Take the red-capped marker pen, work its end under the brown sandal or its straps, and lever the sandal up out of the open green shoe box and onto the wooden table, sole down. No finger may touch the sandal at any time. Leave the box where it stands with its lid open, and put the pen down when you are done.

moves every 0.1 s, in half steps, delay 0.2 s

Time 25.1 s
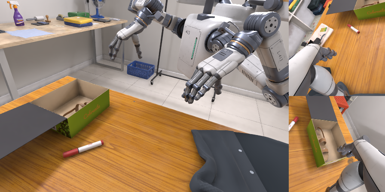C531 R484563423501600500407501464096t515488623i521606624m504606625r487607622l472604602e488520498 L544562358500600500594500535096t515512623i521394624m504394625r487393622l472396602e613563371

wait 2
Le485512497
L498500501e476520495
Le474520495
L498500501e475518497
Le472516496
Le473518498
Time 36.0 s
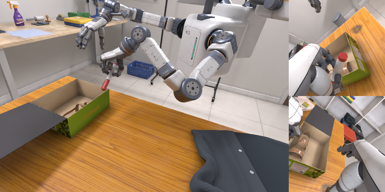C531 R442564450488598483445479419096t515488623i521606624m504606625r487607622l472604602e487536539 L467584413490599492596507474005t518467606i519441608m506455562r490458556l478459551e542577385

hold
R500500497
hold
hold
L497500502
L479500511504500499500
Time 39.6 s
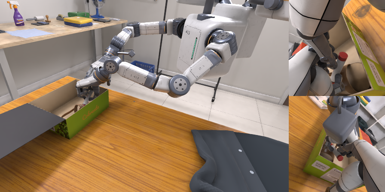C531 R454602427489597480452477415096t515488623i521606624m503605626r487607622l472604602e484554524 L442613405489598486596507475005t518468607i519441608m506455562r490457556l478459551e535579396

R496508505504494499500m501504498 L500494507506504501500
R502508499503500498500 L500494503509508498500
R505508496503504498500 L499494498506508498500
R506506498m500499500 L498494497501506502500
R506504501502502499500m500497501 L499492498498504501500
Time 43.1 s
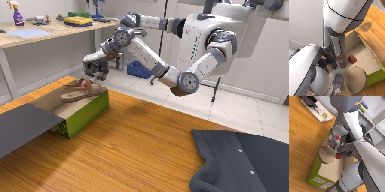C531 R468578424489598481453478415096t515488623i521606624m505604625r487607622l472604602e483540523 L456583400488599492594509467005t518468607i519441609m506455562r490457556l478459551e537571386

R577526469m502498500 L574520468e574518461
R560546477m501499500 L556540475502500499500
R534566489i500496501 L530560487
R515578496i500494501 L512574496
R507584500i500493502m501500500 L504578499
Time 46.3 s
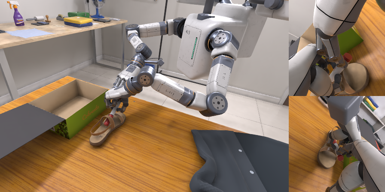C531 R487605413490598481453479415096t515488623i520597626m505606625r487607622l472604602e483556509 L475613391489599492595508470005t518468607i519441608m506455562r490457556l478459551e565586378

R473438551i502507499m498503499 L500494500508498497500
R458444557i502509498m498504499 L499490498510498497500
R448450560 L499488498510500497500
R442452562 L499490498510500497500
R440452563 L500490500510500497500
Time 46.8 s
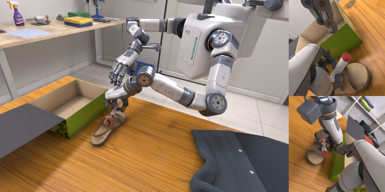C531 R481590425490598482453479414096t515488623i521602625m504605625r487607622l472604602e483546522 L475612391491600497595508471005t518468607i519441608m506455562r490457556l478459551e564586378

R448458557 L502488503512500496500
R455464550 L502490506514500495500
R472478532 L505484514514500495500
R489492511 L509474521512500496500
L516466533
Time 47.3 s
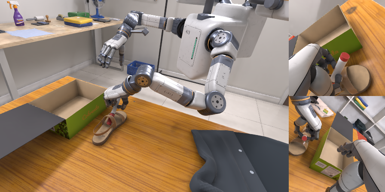C531 R467579440490598482453479414096t515488623i521605624m504606625r487607622l472604602e487539539 L475610392495599509596508472005t519468607i519441608m506455562r490457556l478459551e562585378

L523460543499500498500
L537470535487500503500
L549486518475498507500
L559508495470498508500
L560528474468498507500
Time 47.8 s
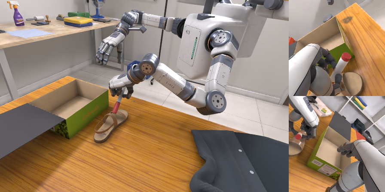C531 R465577442490598482453479414096t515488623i521605624m504606625r487607622l472604602e487539540 L481601401496599510596507472005t519468607i519441608m506455562r490457556l478459551e563584377

L560538464465498507500t499491495
L560538464465496507500
L557544469465496507500
L551554471466498506500
L542560476471498505500
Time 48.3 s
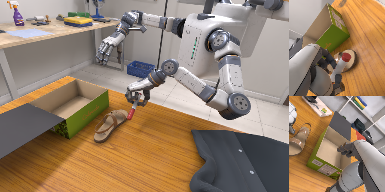C531 R465578442490598482453479414096t515488623i521605624m504606625r487607622l472604602e487539540 L497608394489597478596504472005t518468607i519441608m506455562r490457556l478459551e583582372

L532560483478498504500
L520552490484498502500
L508540494
L502524499
L502510499500500500500
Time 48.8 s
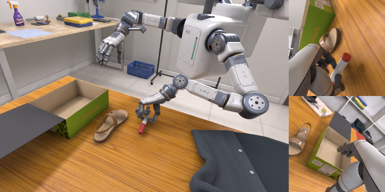C531 R465578442490598482453479414096t515488623i521605624m504606625r487607622l472604602e487539540 L507622388486588455596501472005t518468607i519441608m506455562r490457556l478459551e598582374

hold
hold
hold
hold
hold
R500500503
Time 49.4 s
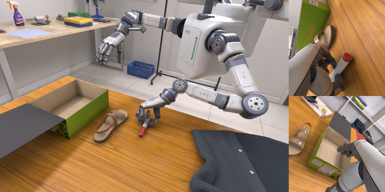C531 R465578442490598482453479414096t515488623i521605624m504606625r487607622l472604602e487539540 L508626387486588454596501472005t518468607i519441608m506455562r490457556l478459551e599582375

hold
hold
hold
L500502500t500494497i501507496
Lt500499499i500501499
Lt500502500i500498500
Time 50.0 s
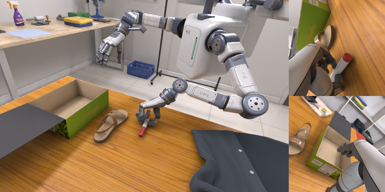C531 R465578442490598482453479414096t515488623i521605624m504606625r487607622l472604602e487539540 L508626387486588454596501472005t518468607i519441608m506455562r490457556l478459551e599582375

L500502500t500505502i500497500
Lt499507500i499492499m500501502r500501501l500501501
Lm500501505r500501502
Lt500501499i499496500m500500506r500500505l501502505
Lt500499499m500500506r500501504l501501504
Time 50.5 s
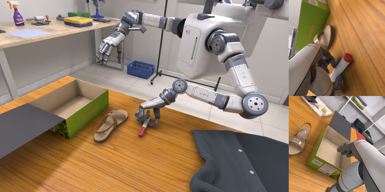C531 R465578442490598482453479414096t515488623i521605624m504606625r487607622l472604602e487539540 L508626387486588454596501472014t517474608i518435608m506455564r490458556l478459551e599583375

L500488500t499508501i499490500m500500506r500501507
L500468500t498515509i498481513m500501505l501501503
L500444500t499521516i498471517r500501504
L502426499t501528514i500473511r500500502l500500502
L502414499t501523506r500500501l500500501
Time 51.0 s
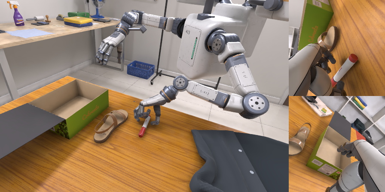C531 R465578442490598482453479414096t515488623i521605624m504606625r487607622l472604602e487539540 L508621388486588454596501472034t516485613i515416618m506456573r490459565l479461557e598582374

L502408499t499513500l500500501
L502414499i500499500l500500501
L500430500
L500452500
L500478500
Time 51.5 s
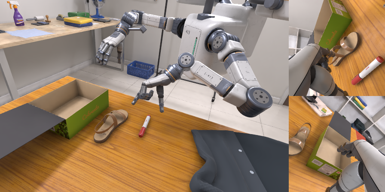C531 R465578442490598482453479414096t515488623i521605624m504606625r487607622l472604602e487539540 L508598387486588454596501473071t515512623i516395624m506457574r490460566l478461559e593574368

hold
hold
hold
hold
hold
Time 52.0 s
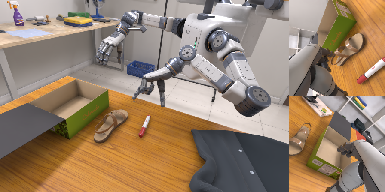C531 R465578442490598482453479414096t515488623i521605624m504606625r487607622l472604602e487539540 L508593388486588454596501473071t515512623i515396624m506457574r490460566l478461559e590573367

hold
hold
hold
hold
hold
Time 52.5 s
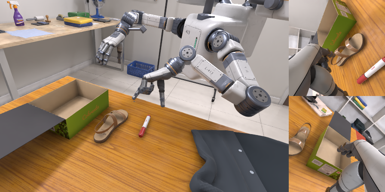C531 R465578442490598482453479414096t515488623i521605624m504606625r487607622l472604602e487539540 L508593388486588454596501473071t515512623i515396624m506457574r490460566l478461559e590573367

done
